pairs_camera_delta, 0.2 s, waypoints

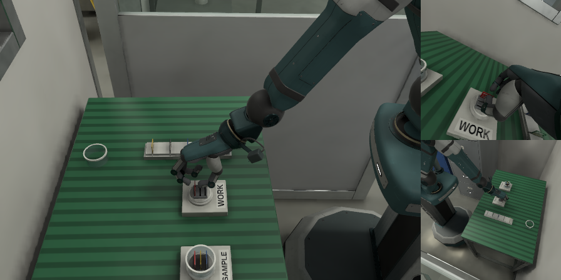R -36 103 834, -16 86 48, -98 -18 -1, 6, tips 18 32 107, 18 62 108, 7 44 73. Base. Camera 713, 1 -70 -71

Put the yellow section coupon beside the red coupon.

position x=+0 y=-4 z=-4 grip=-1 thumb thumb_x=+0 thumb_y=-1 thumb_z=+0 index index_x=+0 index_y=+1 index_z=+0 middle middle_x=+0 middle_y=+0 middle_z=+0
